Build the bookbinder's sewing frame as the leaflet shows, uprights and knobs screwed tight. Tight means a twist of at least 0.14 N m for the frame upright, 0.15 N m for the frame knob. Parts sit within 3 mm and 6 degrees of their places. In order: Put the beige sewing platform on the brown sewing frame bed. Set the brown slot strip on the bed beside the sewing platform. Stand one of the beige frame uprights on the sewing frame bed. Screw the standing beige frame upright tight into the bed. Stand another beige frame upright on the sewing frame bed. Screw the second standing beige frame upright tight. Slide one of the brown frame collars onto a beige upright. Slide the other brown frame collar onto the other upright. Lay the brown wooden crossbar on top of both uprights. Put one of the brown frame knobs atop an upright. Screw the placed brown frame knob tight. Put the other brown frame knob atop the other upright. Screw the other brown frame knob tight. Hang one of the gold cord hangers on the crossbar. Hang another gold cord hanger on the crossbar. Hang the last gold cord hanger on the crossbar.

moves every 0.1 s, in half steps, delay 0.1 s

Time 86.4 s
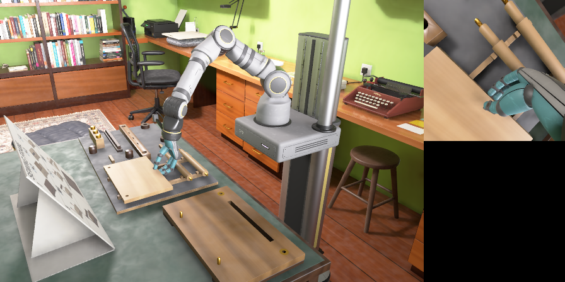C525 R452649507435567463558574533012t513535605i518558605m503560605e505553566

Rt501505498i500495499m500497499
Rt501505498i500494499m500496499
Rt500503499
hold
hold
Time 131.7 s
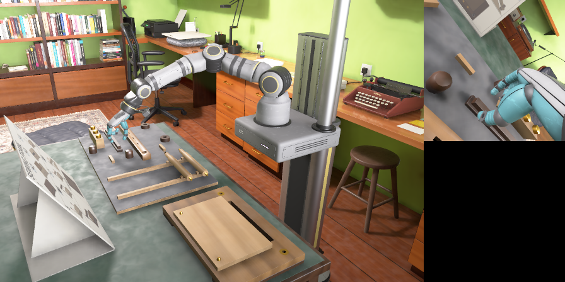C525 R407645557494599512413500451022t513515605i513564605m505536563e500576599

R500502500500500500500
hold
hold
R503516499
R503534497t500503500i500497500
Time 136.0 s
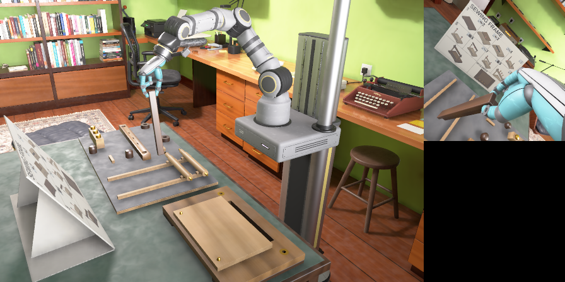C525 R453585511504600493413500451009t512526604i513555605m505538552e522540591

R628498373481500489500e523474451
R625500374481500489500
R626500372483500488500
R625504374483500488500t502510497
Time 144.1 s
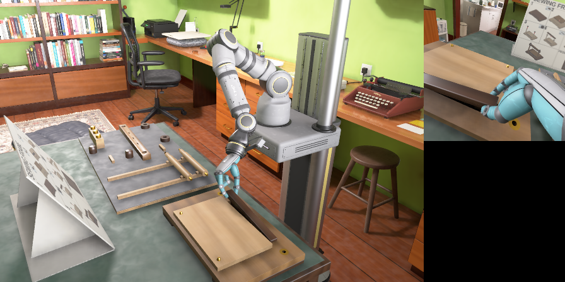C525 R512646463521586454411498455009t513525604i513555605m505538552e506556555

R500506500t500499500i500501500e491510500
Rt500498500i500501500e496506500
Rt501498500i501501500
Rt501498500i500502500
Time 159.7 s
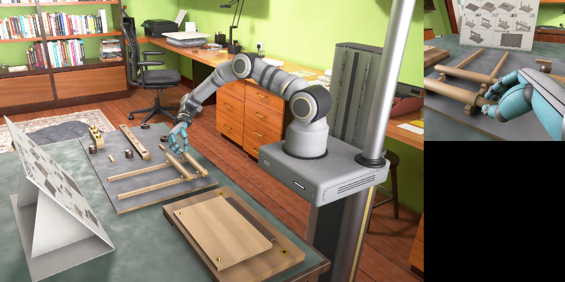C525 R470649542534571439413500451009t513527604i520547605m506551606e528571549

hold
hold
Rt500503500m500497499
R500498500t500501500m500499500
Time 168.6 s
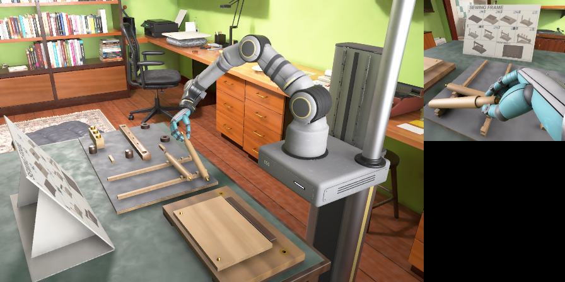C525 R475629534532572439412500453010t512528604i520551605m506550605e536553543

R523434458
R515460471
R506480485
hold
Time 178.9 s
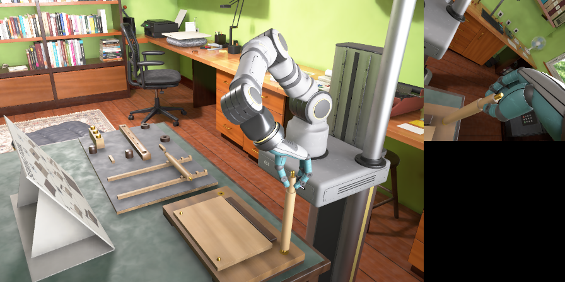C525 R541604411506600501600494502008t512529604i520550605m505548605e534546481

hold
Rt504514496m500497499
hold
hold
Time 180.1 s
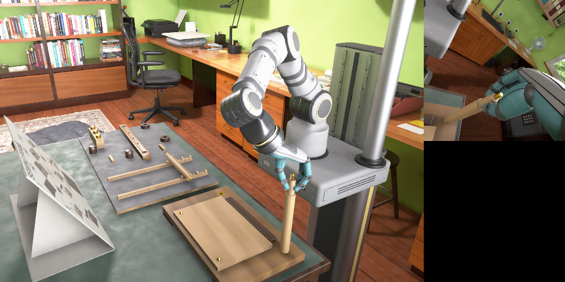C525 R541606411506600501600494502008t512529604i520551605m505548605e544542476

R497496501e545492476
R497498501500528500500e543480497
R498498504500570500500
R498500506500612500500
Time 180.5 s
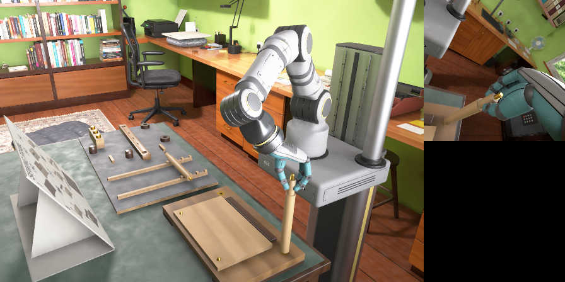C525 R541606411506600501600494500008t512529604i520551605m505548605e549541474

R498500506500638500500
R499500506500648500500
R499500506500650500500
R500500504498650499500
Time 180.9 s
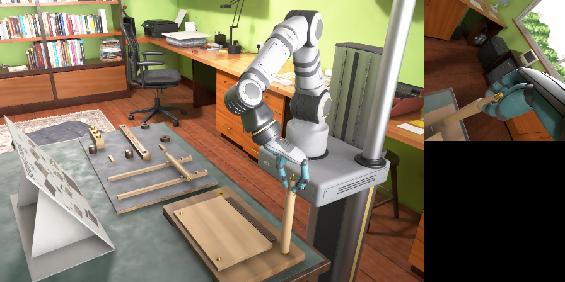C525 R541606411504600497574495433008t512529604i520550605m505548605e561530489

R502500505498650499500t504514495i498490496
R502500505498638499500
R502498505498620499500
R504498502497600501500
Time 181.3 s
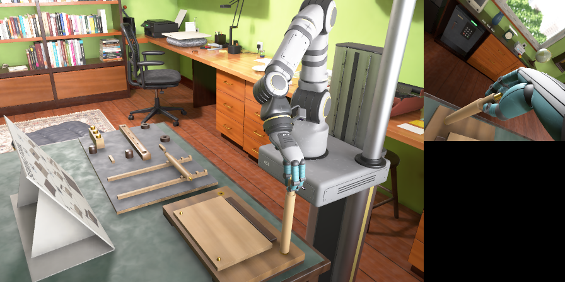C525 R541606412502600496514496401007t512530604i521550605m505549605e570526500

R504498500497588501500t505513495i497488495m500495498e547500518
R503496497497584501500
R503498497499584502500e558504486
R503498497499584502500
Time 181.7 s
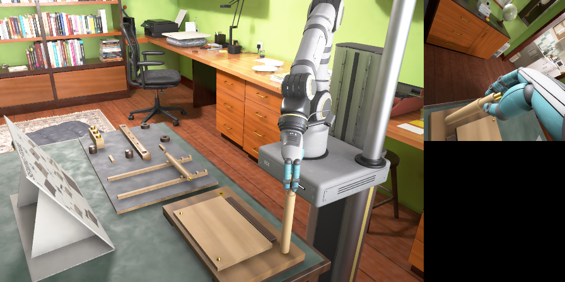C525 R541606412499600495458495410007t512530604i521551605m506549605e579526504

R503498497499592502500
R503498497499606502500e556516446
R502496496499620502500e575528423
R501496494499634502500t506513496i497488496e587546396
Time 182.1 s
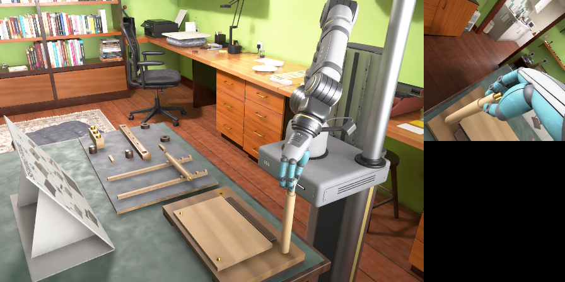C525 R542606412497600496419496441007t512530604i521551605m506549605e588528498

R501498494501644503500e570556378
R502500494502648501500e550568365
R502500496502650501500
R502502496501650498500t506513496i497490496m500498499
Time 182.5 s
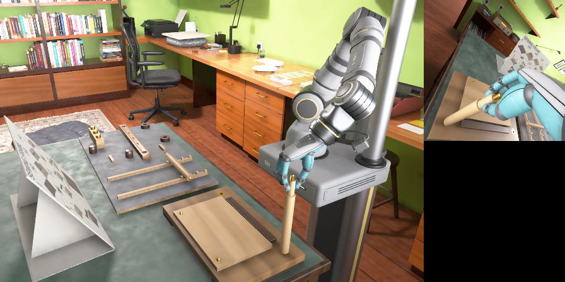C525 R542605412494600499401494512008t512529604i520550605m506548605e599538479

R502502496501638498500t504509497i498493497
R502502496501596498500t501502500i500498500m500499500
R501502498501538498500t499499500i501500500m500501500e485526463
R500502500501464498500t500499500i500501500m500502500
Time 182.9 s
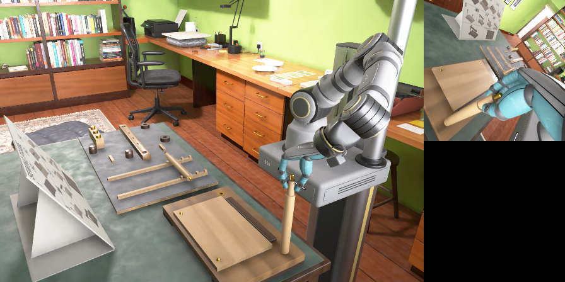C525 R542606411495600503430494571009t512528605i521551606m506549605e598549463

R499502502501406498500t500498500i500502500m500503500e508436582
R498502504501370498500t500498500i500502500m500503500e490408620
R498502504501354498500t500494500i500507500m500508500
R498504504501348498500t500493500m500508500e409402644
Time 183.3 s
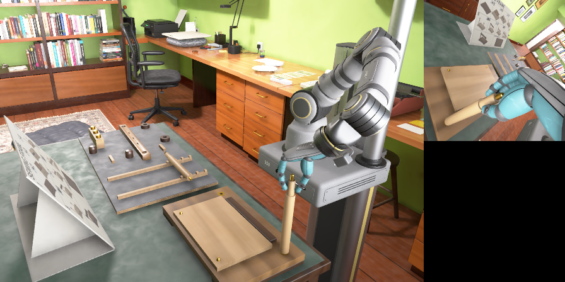C525 R542606412495600501407495536015t512526605i521553606m506552605e598538477

R499506502501346498500m500506500
R501512503503350497500e295438636
R504516502503356497500i499500500e268474622
R504518502502356496500e272510608
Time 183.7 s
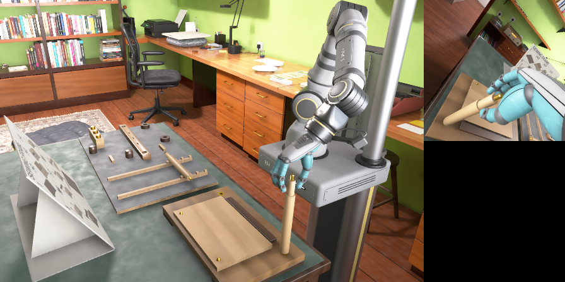C525 R541606412496600498406495467027t512520605i521559606m506559605e582528494

R501510498499354497500e284548601
R498502499498350499500
R494502498498348499500
R492504499498348499500
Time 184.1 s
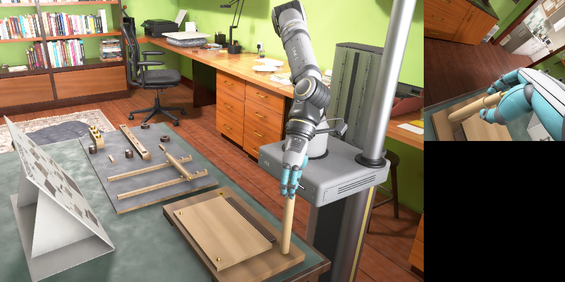C525 R542608412499600498465498406027t512519605i520559606m506559605e539537513

R492510499500348500500
R494512498500346500500
R496512498500346500500e408676421
R499512497501344498500e447640390
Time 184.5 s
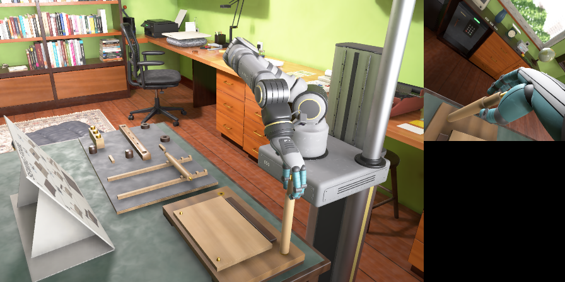C525 R541609412500600499543499410027t512519605i520559606m506559605e514566510

R500510500501344498500e479602367
R500508500502344501500e506566356
R502506501502344501500e528538355
R502506501501346503500
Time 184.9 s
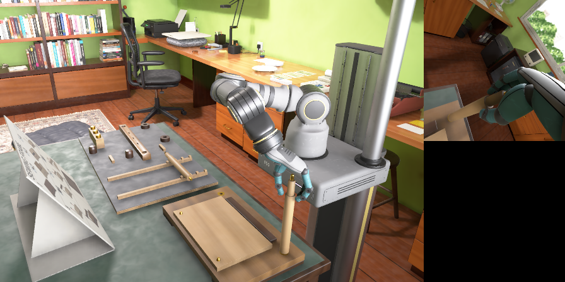C525 R541611411501600500596499470027t512519605i520559606m506559605e512580490

R502506501501350503500t501503500i500497500m500498500e561476369
R500504500499384502500t501506500i500494500m500495500e555460408
R500500500499426502500
Rt500505500i500495500m500495500
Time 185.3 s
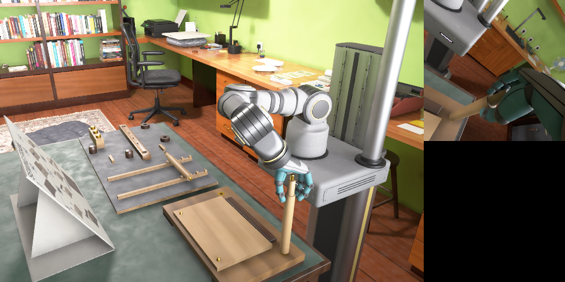C525 R541613411501600500590499543021t513522605i520555606m506556605e519577474

Rt500503499i500498499m500499499
Rt500509497i500496498m500498498
Rt501514495i499493497m500496498
Rt501516495i499492498m499495498
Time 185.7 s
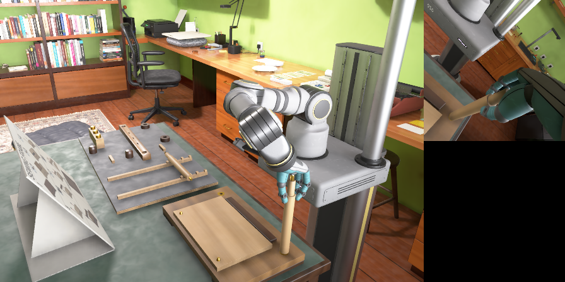C525 R541613411500600500586500551016t513525604i520554605m506553604e520576473

Ri499491498m499495499
hold
Ri498491497
hold
R501496503
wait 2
R501496503500544500500e488470538
R499496502500590500500
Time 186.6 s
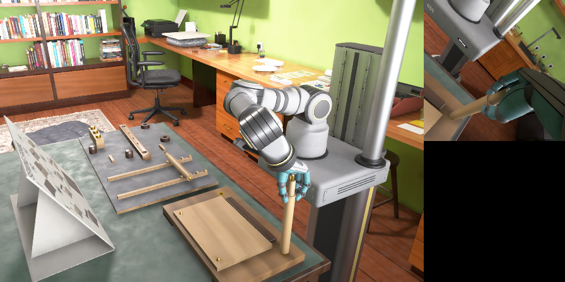C525 R541613411500600500588500548015t513525604i520553605m505552604e520575473

R498496504500632500500
R498496504498648499500
R500496504499654497500e482440643
R500496504499654497500
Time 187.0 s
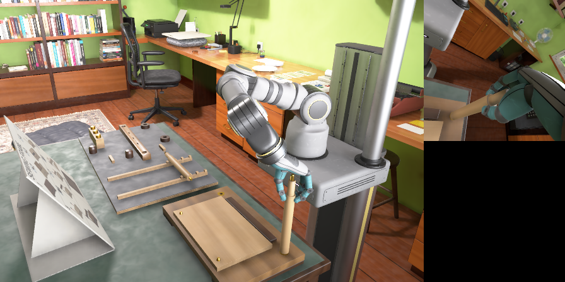C525 R541613411499600500599501489015t512525604i520553605m505552604e516569486

R501496503497656497500
R501496503497656497500
R503496503496656498500
R503496503498654499500
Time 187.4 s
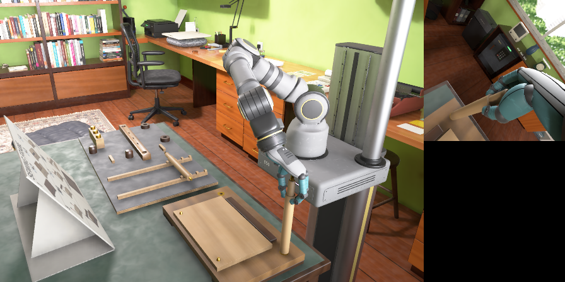C525 R541613411500600501551501414015t511525604i520553605m504552604e524549509

R503494503498650499500
R502494501498646499500t505515495m501495497e749378458
R502498501498634499500
R502506501500624500500
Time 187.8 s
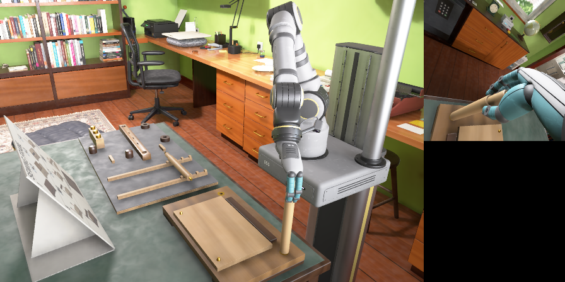C525 R542611412500600500475500403015t511526604i520553605m505553604e558528506

R502508501500616500500
R500506500500622500500
R501504498499634502500
R499504497500646504500
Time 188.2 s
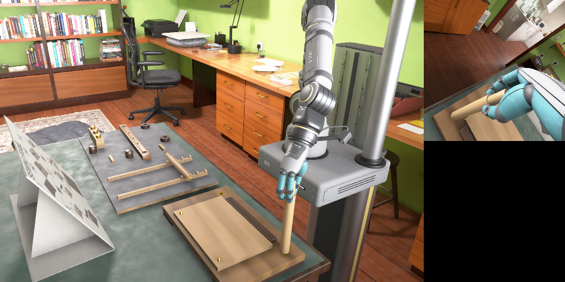C525 R542612412502600500422502438015t512526604i520553605m506554604e573527498

R501504498500654504500
R501504498501656503500
R501502498501656503500
R501504498502654501500
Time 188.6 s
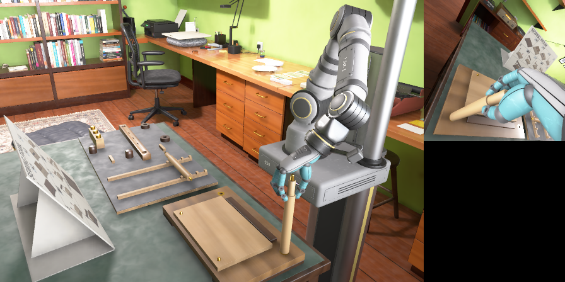C525 R541612412500600499401500515015t512525604i520552605m506553604e590534479

R501504498502648501500t503512497i499494498m499496499
R501504498501610498500t501505499i500498500m500498500
R501504498501560498500t500499500i500501500m500501500e493538451
R500504500501486498500i500501500
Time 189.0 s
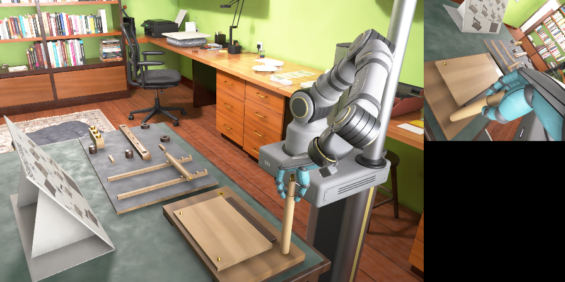C525 R542612411500600500428500570016t512525604i520553605m505553604e594545466

R499500502500424500500t501498500i500502500m500502500
R501498503500378500500t500498500i500503500m500502500e495426598
R500496504500356500500t500497500m500503500
R499498502502348501500m500501500
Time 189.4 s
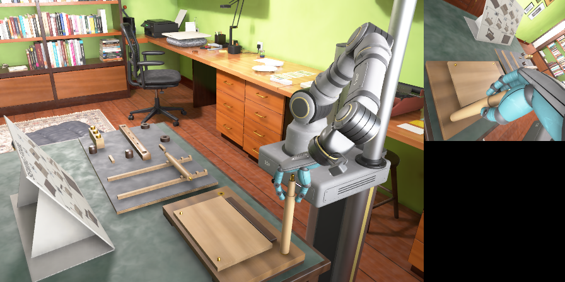C525 R541612412500600499409500541021t512522604i520556605m505556604e594541470

R499500502502346501500t500499500e411428625
R500502500500346500500i500502500
R502502501500346500500
R502502501498350499500t500499500m500501500
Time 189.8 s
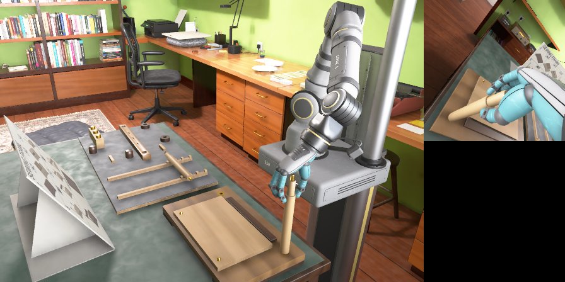C525 R541612412500600501412500452024t512520604i520558605m505557604e579528493

R500498500498356499500m500502501
R498496499498360499500t501499500
R494496498498360499500e302550569
R494502499498358499500i500501500e269592559
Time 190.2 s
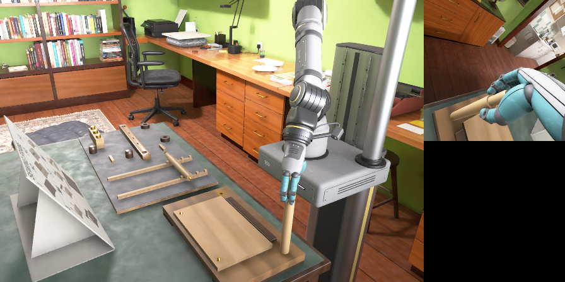C525 R542611411500600500469500405026t513520604i520558605m505558605e557528506

R494508499500356500500m500501500
R496508500500354500500
R496506498500350500500
R496504498499348497500
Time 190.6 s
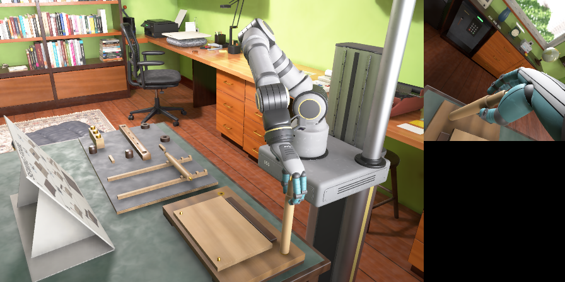C525 R541612411499600501544501410027t513520604i520559605m505559605e524550510

R498504499499346497500
R500502500501346498500
R500502500501346498500e493582364
R500500500500346500500
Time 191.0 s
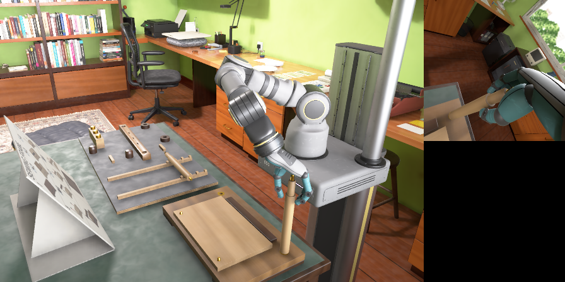C525 R541613411500600500596500471027t513520604i520559605m505559605e514569494

R500498500500346500500
R502496501500366500500t500504500i500495500m500495500
R501494503502408501500e541500420
R501494503502450501500t500504500i500495500
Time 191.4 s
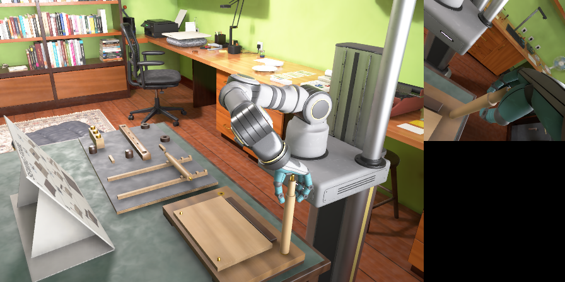C525 R541613411501600499591499542022t513522604i520556605m505556605e520574475

R498494504501478503500t500504500i499500500m500496500e517480481
R497496501500512500500
R497498501500560500500t500501500i500499500m500499500
R497498501500606500500t500504499i500495499m500498499
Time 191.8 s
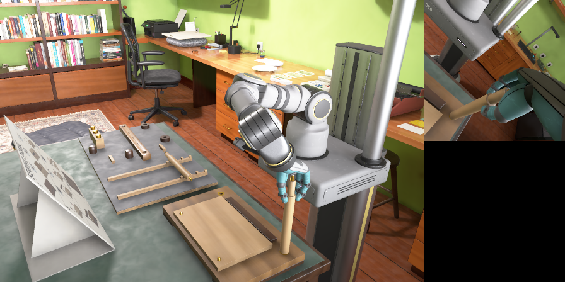C525 R541613411500600500588500547018t513525604i520557605m505553605e521572473

R497498503500636500500t501510497i499492498m500495498
R498498504500650500500t502514495i499491497m500493497
R498496504499656497500
R498496504499656497500t502514496i499491498
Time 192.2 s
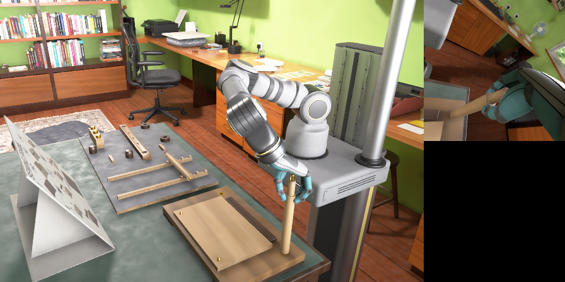C525 R541613411499600501598501482015t512526604i520554605m506552605e517566488

R500496504497658497500m499494498
R500496504496656498500t503514496
R503496503496656498500
R501498503498650499500
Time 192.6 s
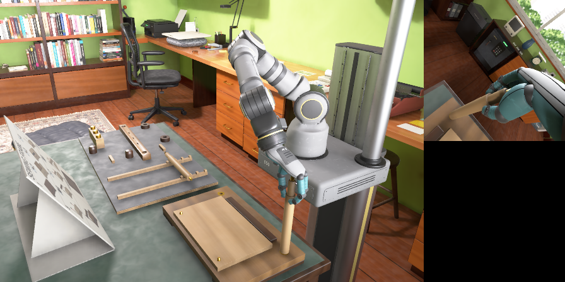C525 R541613411499600501544501410014t512526604i521554605m505551605e529544509

R502496501498640499500
R502496501498628499500e720412456
R502500501498616499500
R503504499498606499500
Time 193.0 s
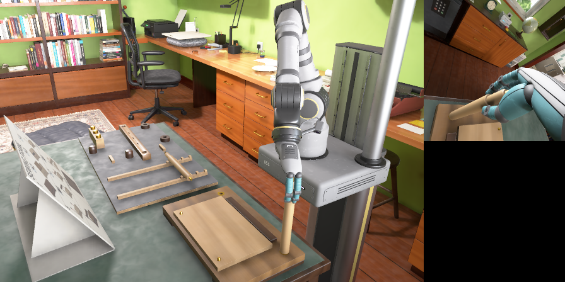C525 R541612412500600500475500403014t511525604i521553605m505551605e561527505

R503508499500600500500t505514496i498493498m500496498
R503506499500604500500t505513496
R501504498500620500500
R500504496499638502500t505514495m500495498e601520413
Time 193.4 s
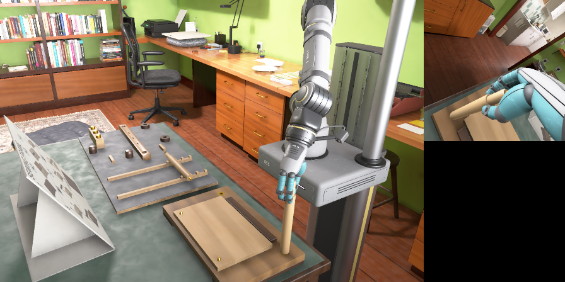C525 R541612412501600501428501431014t512526604i520553605m505551604e572527498

R500502496498650504500t505515495i498492497
R500502496498654504500
R502502496499656502500e599574373
R500502496499656502500
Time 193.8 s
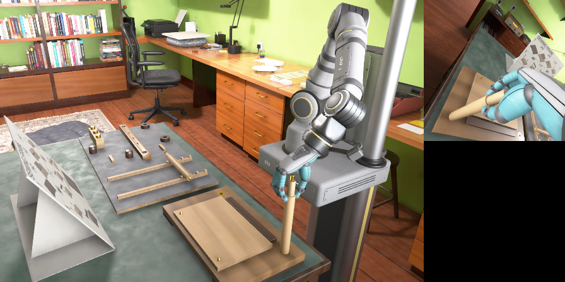C525 R541612412500600500400500504014t512525604i520553605m505550604e590533482

R500504496500656500500e530592369
R502504496502634501500
R501504498501590498500
R499504497501548498500
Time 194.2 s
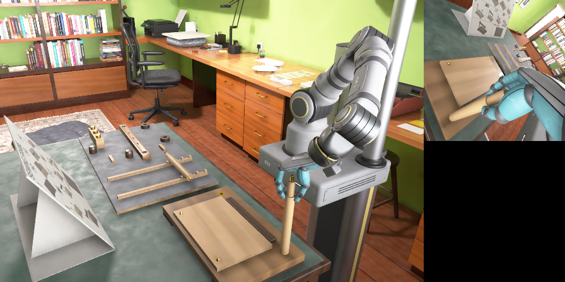C525 R542612411500600500428500570014t512525604i520553605m504551604e593545464

hold
hold
hold
hold
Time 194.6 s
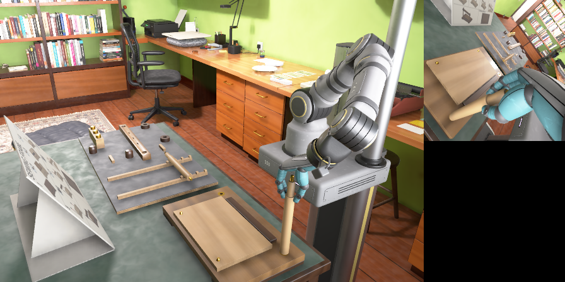C525 R542612411500600500434500575014t513526604i520554605m505551604e593547463

R498502499500498500500t502509498i499495499m500498499
R498502499500490500500t500501500i500499500m500499500
R497502501500452500500t500499500i500501500m500501500
R496502500500408500500t500498500i500501500m500502500e505444570
R497500501500372500500t500498500i500502500m500502500
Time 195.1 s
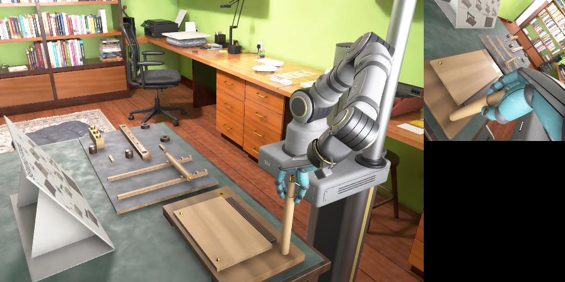C525 R541613411500600500422500562018t512523604i520555605m504553605e594544466

R499500502500354500500t500498500i500503500m500502500
R501500503500348500500t500497500m500503500e441420625
R501502503500346500500
R501502503500344500500
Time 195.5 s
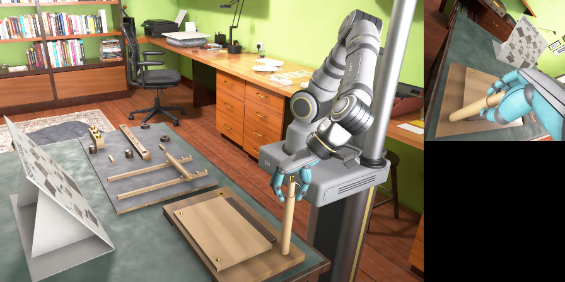C525 R541612411500600500401500490024t512520604i520558605m504556605e588531485

R504502502500346500500i500501500m500502500
R504502502500356500500m501502500
R502500501500368500500
R497496501498372499500m501501501
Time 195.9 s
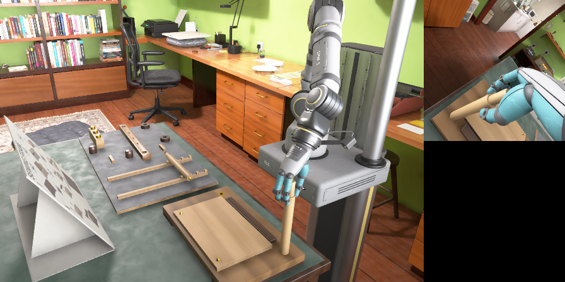C525 R542613412500600501437501422026t512520604i520559605m505558605e570527500

R496496500498370499500e331536564
R493500501498364499500e287572560
R493506501500358500500
R496506500500354500500
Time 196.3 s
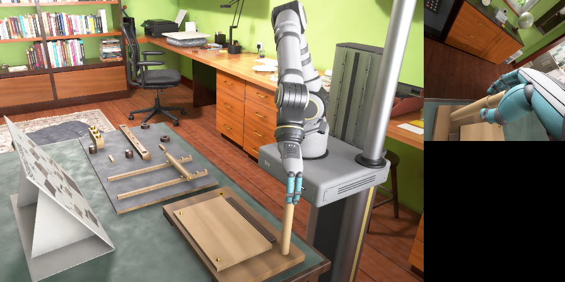C525 R541612412500600500493500400026t512520604i520559605m506559606e552530507

R496506498500350500500
R496504498498348499500
R498504499499346497500
R498504499501346498500
